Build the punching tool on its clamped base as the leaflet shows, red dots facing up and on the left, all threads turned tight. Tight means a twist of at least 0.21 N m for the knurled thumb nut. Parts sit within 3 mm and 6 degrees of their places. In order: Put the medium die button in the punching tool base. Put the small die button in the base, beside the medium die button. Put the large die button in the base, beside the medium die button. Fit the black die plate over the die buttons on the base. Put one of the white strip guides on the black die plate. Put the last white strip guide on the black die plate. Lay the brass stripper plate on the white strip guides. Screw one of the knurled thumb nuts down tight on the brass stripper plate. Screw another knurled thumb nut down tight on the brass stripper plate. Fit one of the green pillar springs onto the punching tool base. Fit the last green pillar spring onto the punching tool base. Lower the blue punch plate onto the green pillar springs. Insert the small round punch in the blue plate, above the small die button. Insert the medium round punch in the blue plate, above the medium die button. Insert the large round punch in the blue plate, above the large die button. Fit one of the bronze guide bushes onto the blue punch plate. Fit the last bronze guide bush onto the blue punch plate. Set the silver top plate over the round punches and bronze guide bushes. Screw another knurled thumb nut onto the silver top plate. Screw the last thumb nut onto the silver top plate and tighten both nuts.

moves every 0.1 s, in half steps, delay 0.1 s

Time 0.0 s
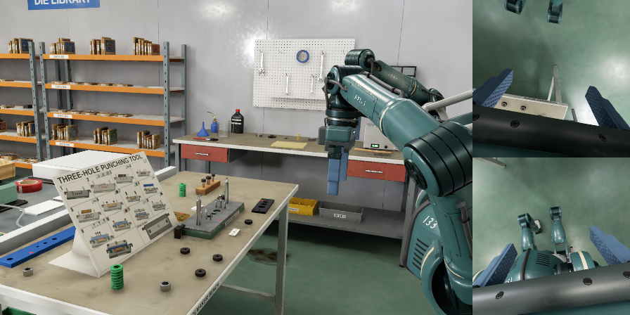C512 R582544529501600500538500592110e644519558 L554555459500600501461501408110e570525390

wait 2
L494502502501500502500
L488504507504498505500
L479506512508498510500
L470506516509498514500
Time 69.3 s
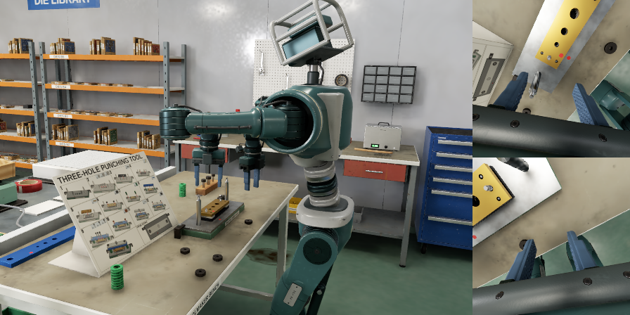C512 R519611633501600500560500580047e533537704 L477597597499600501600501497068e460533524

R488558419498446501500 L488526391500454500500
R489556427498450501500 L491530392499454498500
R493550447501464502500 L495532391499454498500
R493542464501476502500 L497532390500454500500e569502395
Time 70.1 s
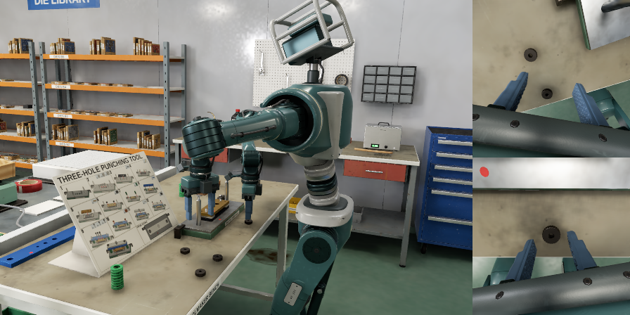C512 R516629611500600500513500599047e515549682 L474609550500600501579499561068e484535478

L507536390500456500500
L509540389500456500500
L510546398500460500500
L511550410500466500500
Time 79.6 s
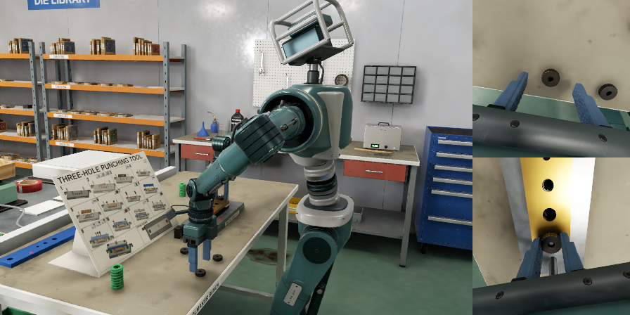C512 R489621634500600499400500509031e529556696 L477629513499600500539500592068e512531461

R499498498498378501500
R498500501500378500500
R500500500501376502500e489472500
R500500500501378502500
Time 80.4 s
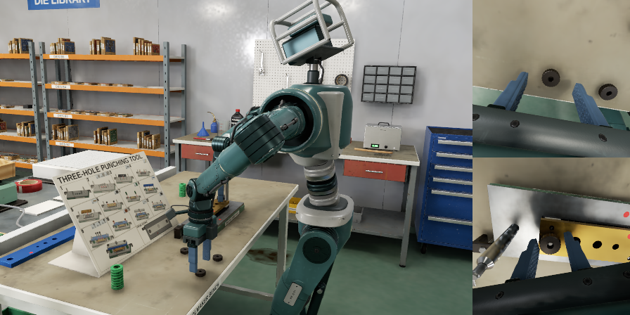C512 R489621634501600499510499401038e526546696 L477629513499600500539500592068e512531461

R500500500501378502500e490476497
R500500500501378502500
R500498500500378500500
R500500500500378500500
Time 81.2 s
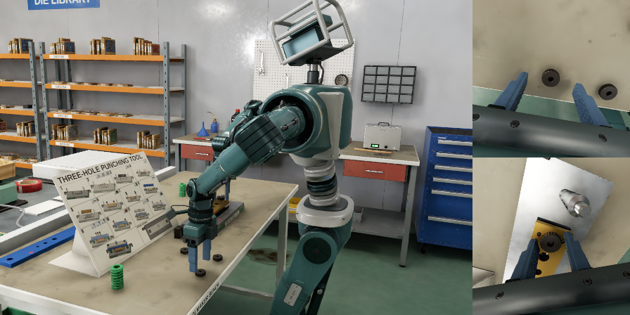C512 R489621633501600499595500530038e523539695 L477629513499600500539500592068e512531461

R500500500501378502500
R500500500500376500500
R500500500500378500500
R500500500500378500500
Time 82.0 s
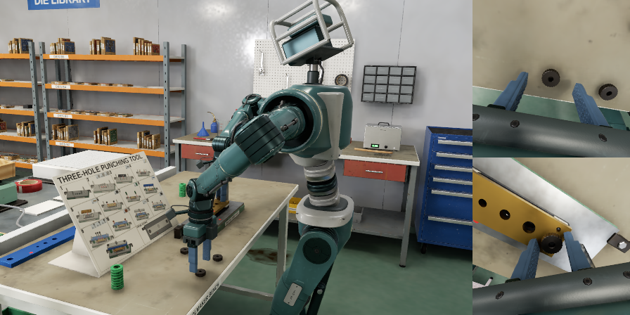C512 R489621634500600499451501587038e521533694 L477629513499600500539500592068e512532461

hold
R500500500500496500500
hold
R500500500500508500462
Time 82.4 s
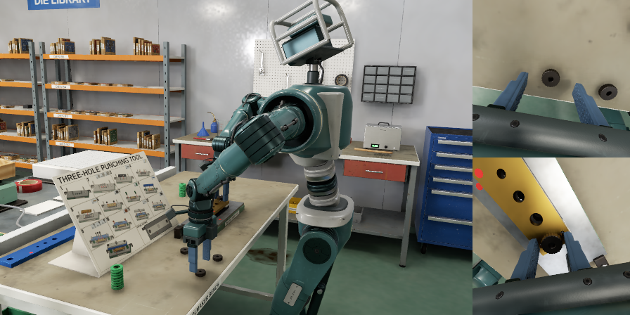C512 R489621634500600499426501567038e520532693 L477629513499600500539500592068e512531461

R500500500500548500500
R500500500500594500500e503508503
R502500499499618498500
R502500499499622498500
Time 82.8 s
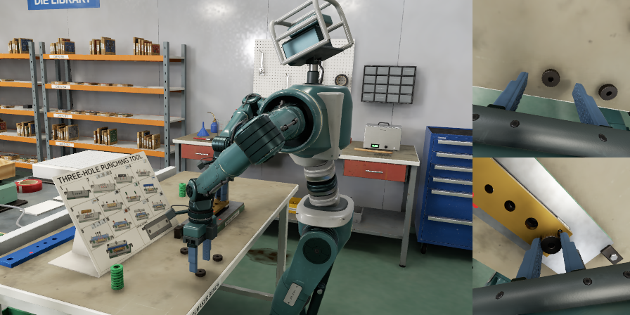C512 R489621634500600499452501588027e521533694 L477629513499600500539500592068e512531461

R502500499499624498500e503510503
R502500499499622498500
R501500497499624498500
R501500497497624499500
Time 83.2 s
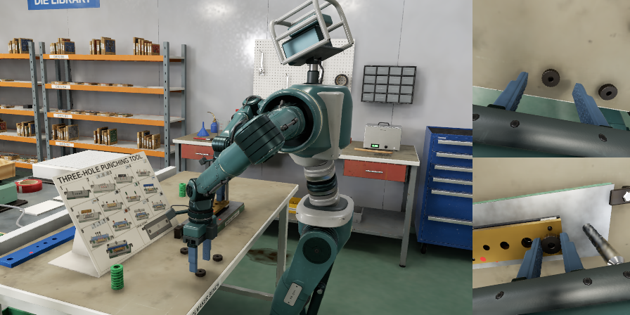C512 R489621634500600500537500593027e521535694 L477629513499600500539500592068e512531461

R501500497497622499500
R501500497497622499500
R501500497497622499500e506512504
R501500497497622499500
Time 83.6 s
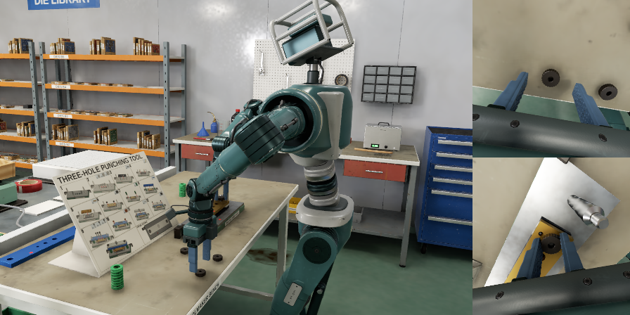C512 R489621634500600500596500529027e523539695 L477629513499600500539500592068e512531461

R501500497497622499500
R500500496497622499500
R500500496497622499500
R500500496497622499500e504514500
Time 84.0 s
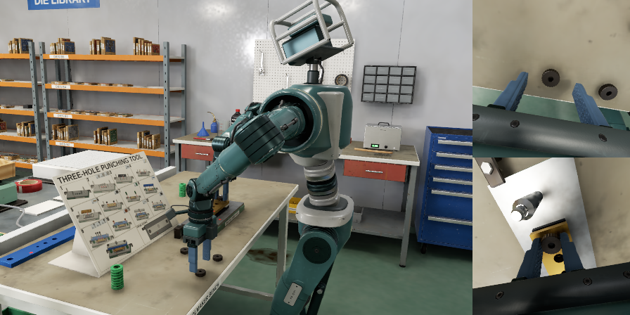C512 R489621634500600500583499445027e524543696 L477629513499600500539500592068e512531461

R501500497497622499500
R499500498497622499500
R499500498497622499500
R499500498497622499500
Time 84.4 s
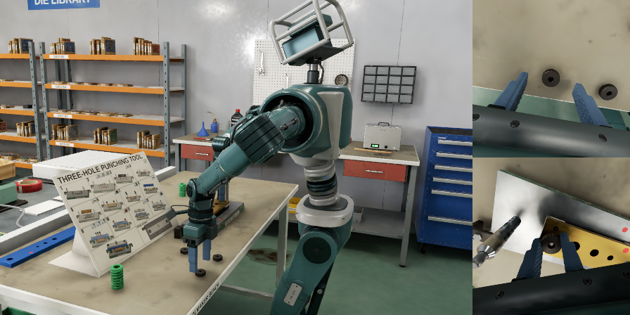C512 R489621634500600499510499400027e526546696 L477629513499600500539500592068e512531461

R499500498499622498500
R499500498499624498500e506518500
R499500498498624501500
R501500497500624500500
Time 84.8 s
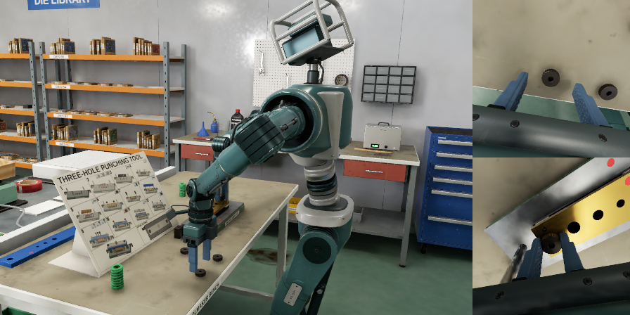C512 R489621634500600499430500429027e527551696 L477629513499600500539500592068e512531461

R502500499499622498500
R502500499497614499500
R502500499499572498500e504510500
R502500499499528498500
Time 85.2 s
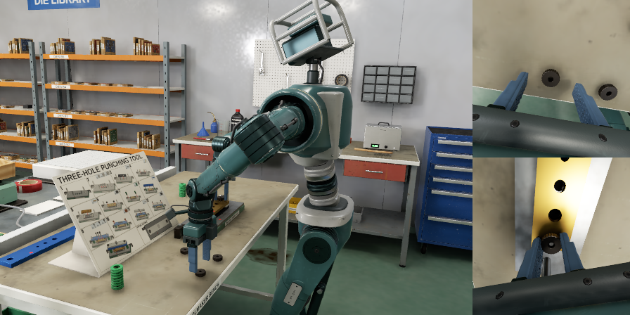C512 R489621634500600499400500508027e529556696 L477629513499600500539500592068e512531461

hold
hold
R502500499500450500511
R502500499500402500500
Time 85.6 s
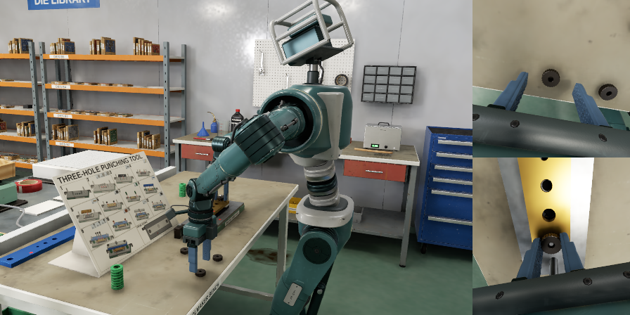C512 R489621634500600499402500521027e529556696 L477629513499600500539500592068e512531461

R500500500498378501500
R500500500498378501500
R498500501500376500500e490472502
R500500500500378500500
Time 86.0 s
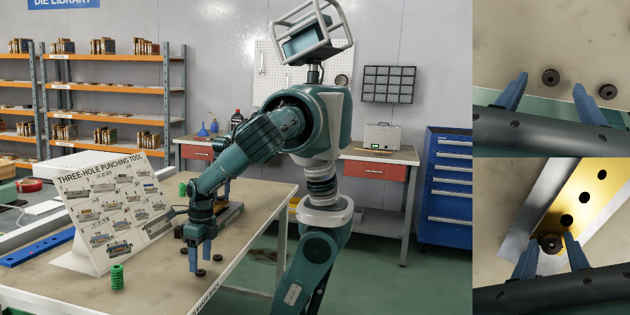C512 R489621634500600499416499446038e528552697 L477629513499600500539500592068e512531461

R498500501501378502500
R500500500499376503500
R500500500500378500500
R500500500500376500500e491476499
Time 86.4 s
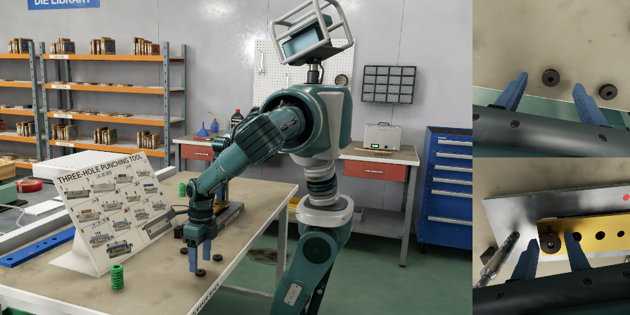C512 R489621634500600499488499401038e526548697 L477629513499600500539500592068e512531461

R500500500500376500500
R500498500499376503500
R500500500499380503500
R500500500500378500500
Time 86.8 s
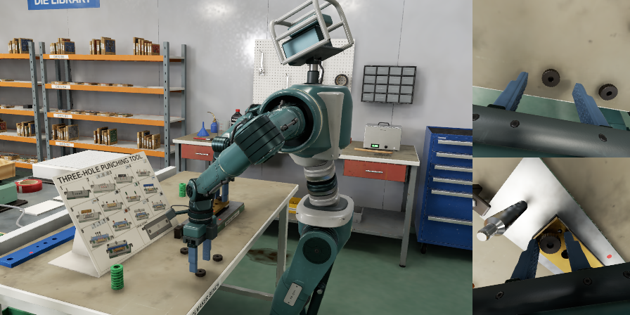C512 R489621634500600499570499429038e524544696 L477629513499600500539500592068e512531461

R500500500500376500500e489476494
R500500500500378500500
R500500500501378502500
R500500500500378500500
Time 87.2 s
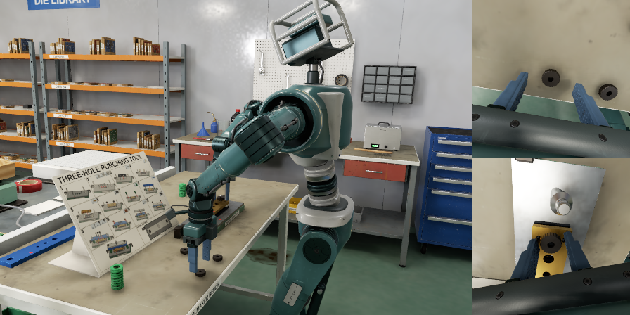C512 R489621634501600499600499509038e523539695 L477629513499600500539500592068e512532461

R500500500500378500500
R498498501500378500500
R500498500498378501500
R500500500498378501500e493482494
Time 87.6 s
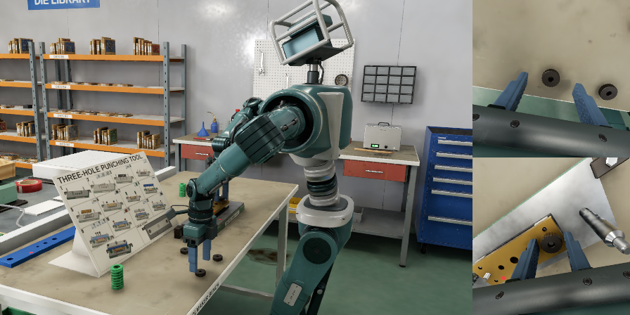C512 R489621634501600499556500583038e522537695 L477629513499600500539500592068e512531461

R500500500501376502500
R498500501501376502500
R500500500500378500500
R500500500500386500500
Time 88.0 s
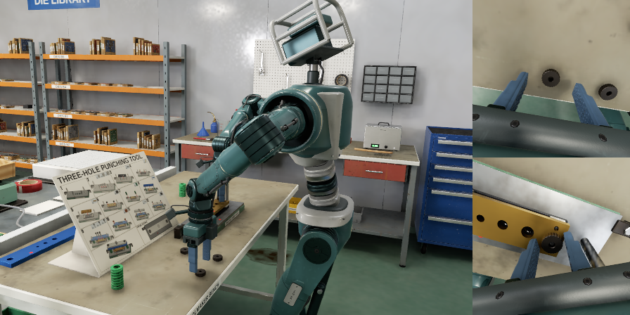C512 R489621634500600499471501596038e521533694 L477629513499600500539500592068e512531461

R500500500500426500500
R500500500500472500500
hold
hold
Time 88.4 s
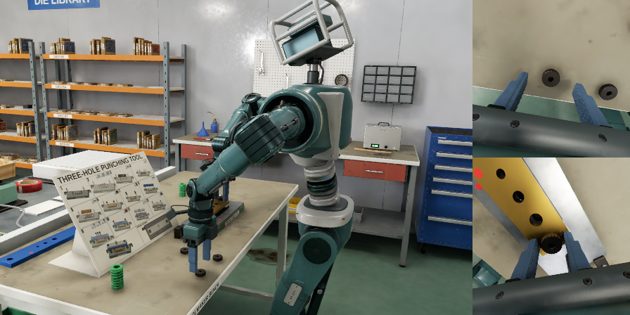C512 R489621634501600499425501567038e520532693 L477629513499600500539500592068e512531461

R500500500500550500462
R500500500500598500500e504504505
R500500500500620500500
R502502499499622498500
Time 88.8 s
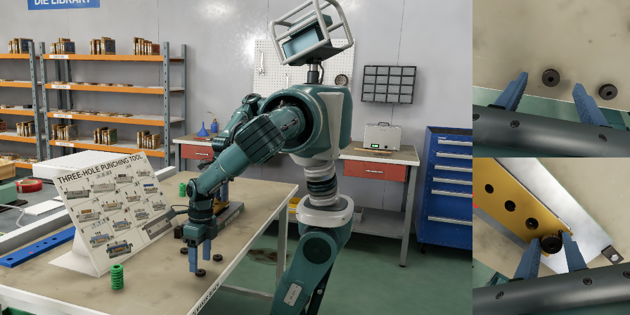C512 R489621634500600499452501588029e521533693 L477629513499600500539500592068e512531461

R502500499499622498500
R502500499499622498500
R501502497499624498500e503510503
R501502497499624498500
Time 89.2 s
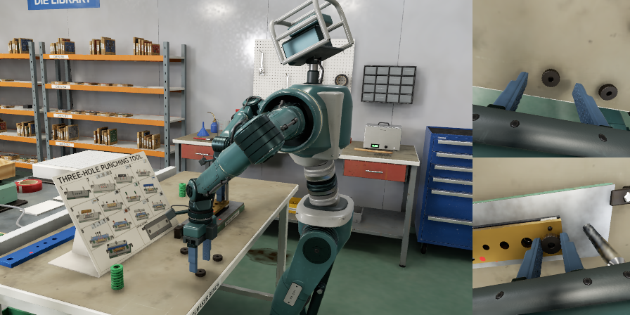C512 R489621634500600499537501593027e522536695 L477629513499600500539500592068e512531461

R501502497499624498500
R501502497499622498500
R501502497497624499500
R501502497497622499500
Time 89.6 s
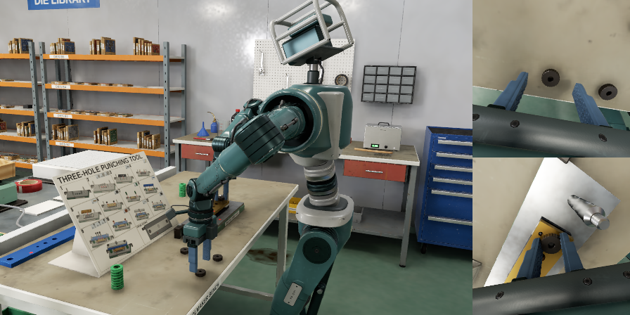C512 R489621634500600500596500530027e523539695 L477629513499600500539500592068e512531461

R501502497499624498500e505516502
R501502497497624499500
R501502497497624499500
R501502497497624499500
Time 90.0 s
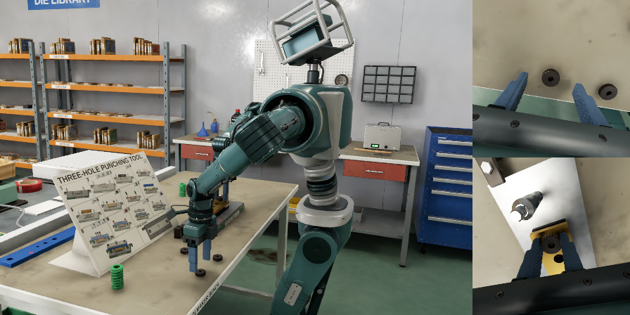C512 R489621634500600499583500445027e524542696 L477629513499600500539500592068e512531461

R501502497497624499500e507520502
R501502497497622499500
R501502497497622499500
R499502498497624499500e506518500
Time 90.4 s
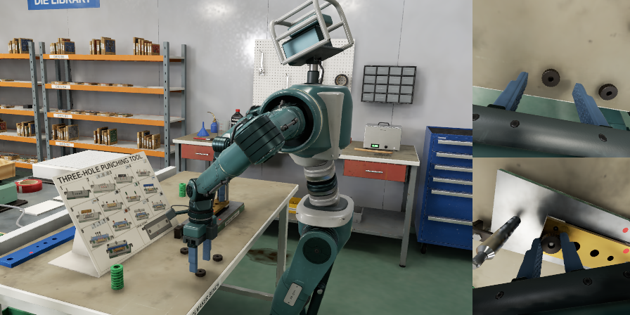C512 R489621634500600500510500400027e526546696 L477629513499600500539500592068e512531461

R499502498497624499500
R501502497497622499500
R501502497497624499500
R501502497497622499500
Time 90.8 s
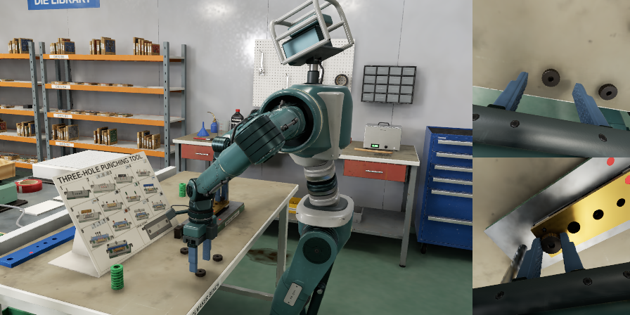C512 R489621634500600500429500430027e527551696 L477629513499600500539500592068e512531461

R501502497497624499500e511522500
R502502499497614499500
R502502499499572498500
R502502499499528498500
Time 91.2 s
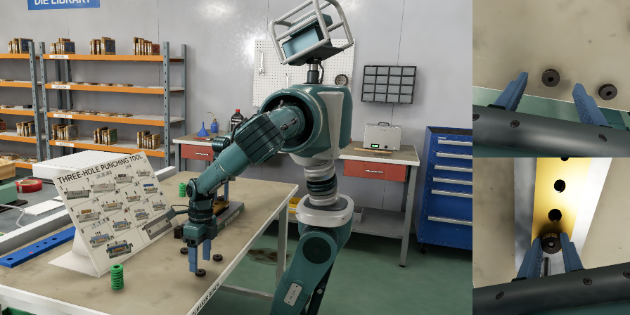C512 R489621634500600499400500509027e529555696 L477629513499600500539500592068e512531461

hold
hold
R502502499500452500511
R502502499500402500500
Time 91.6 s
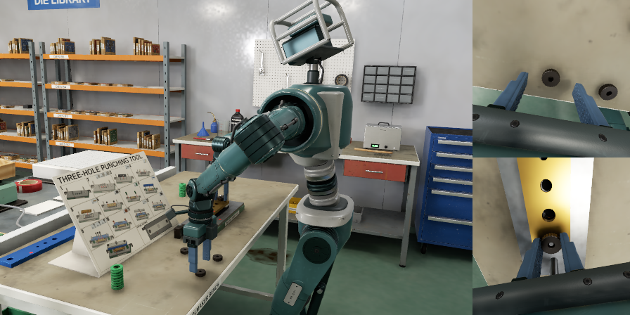C512 R489621634500600499402500521027e529556696 L477629513499600500539500592068e512531461

R500500500498380501500
R498498501498378501500e490472502
R500500500500376500500
R499500498501378502500
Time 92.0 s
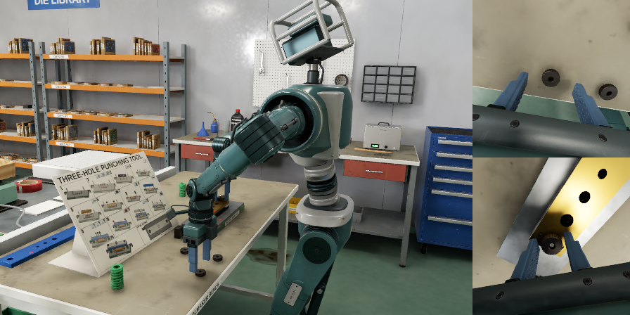C512 R489621634500600499416500446038e528552697 L477629513499600500539500592068e512531461

R500500500501376502500
R500498500500376500500
R500498500500378500500e491478499
R498500501498378501500
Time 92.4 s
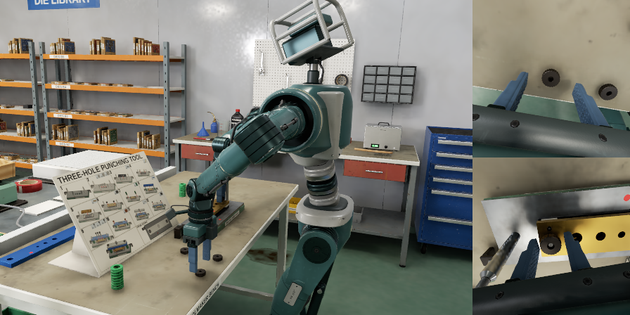C512 R489621634501600499488499401038e526548696 L477629513499600500539500592068e511531461

R500500500498376501500
R500500500501378502500e490474497
R500500500501376502500
R498500501500376500500
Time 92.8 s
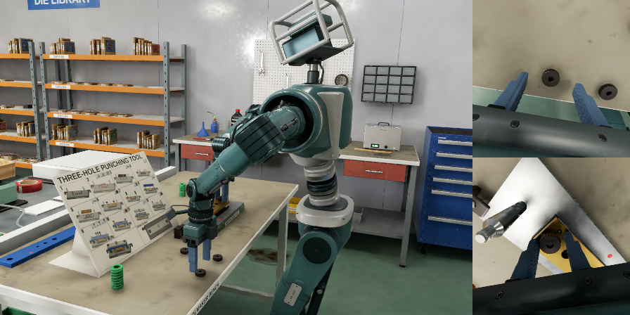C512 R489621634500600499569499428038e524543696 L477629513499600500539500592068e512531461

R500500500500378500500
R500500500498378501500
R500500500500378500500
R498500501501378502500
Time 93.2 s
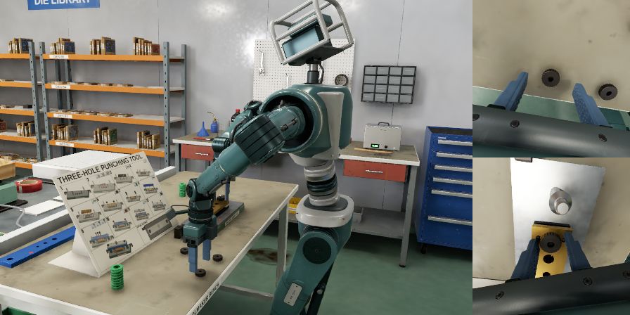C512 R489621633501600499600500509038e523540695 L477629513499600500539500592068e512531461

R500500500500378500500e495482498
R503500501500380500500
R500498500500378500500
R500500500500378500500
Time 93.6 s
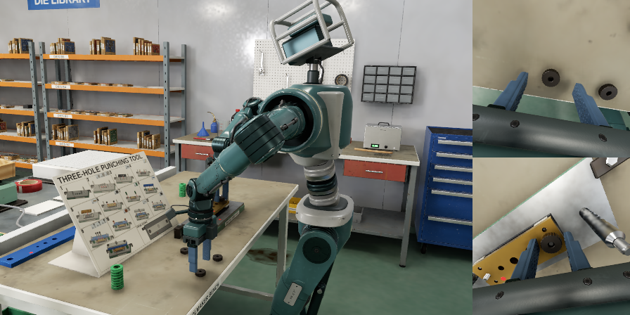C512 R489621634501600499557501582038e522536695 L477629513499600500539500592068e511531461

R498500501501378502500e494482496
R500500500498378501500
R502500499500378500500
R498500501501386502500
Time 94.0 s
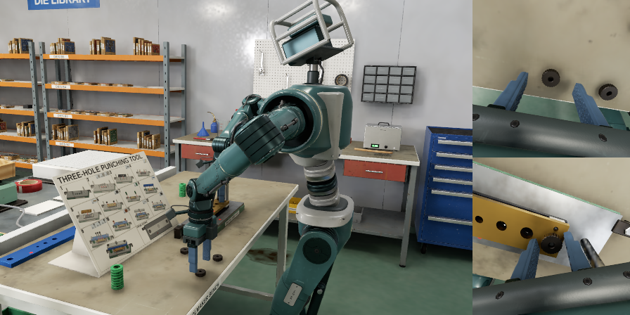C512 R489621634501600499472501596038e521533694 L477629513499600500539500592068e512532461

R500500500500426500500
R500500500500470500500
hold
hold
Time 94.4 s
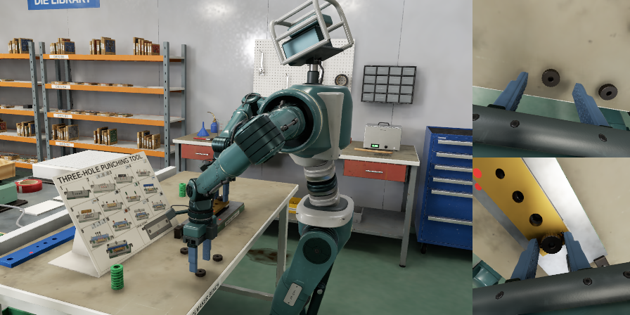C512 R489621634501600499426501567038e520532693 L477629513499600500539500592068e512531461

R500500500500550500462
R500500500499600498500e500502500
R500500500499622498500
R499500498499622498500
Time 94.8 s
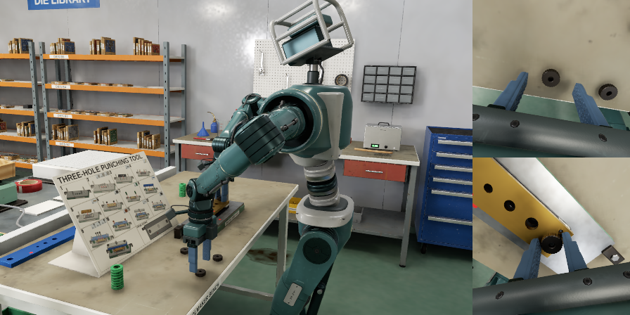C512 R489621634500600499452501588028e520533693 L477629513499600500539500592068e512532461

R501500497500622500500
R501500497500624500500
R499500498500622500500 L499500498
R499500498499622498500
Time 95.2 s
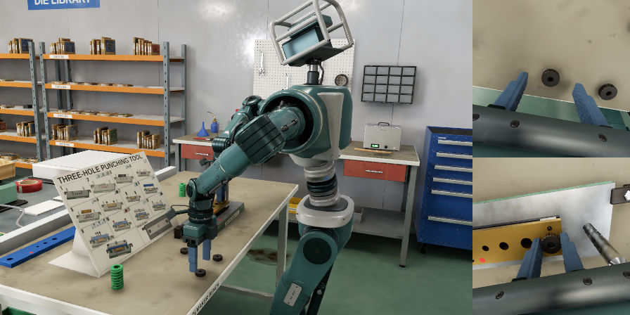C512 R489622634500600499538501592027e521535694 L477629513499600500539500592068e512532461

R499500498499622498500
R499500498499622498500
R501500497499622498500e506512504
R501500497499622498500
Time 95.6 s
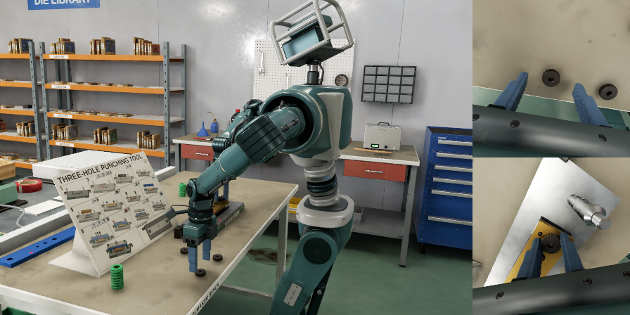C512 R489622634500600499596500529027e523539695 L476629513499600500539500592068e512532461

R501500497499624498500
R501500497499622498500
R501500497497624499500e508518503
R501500497497624499500
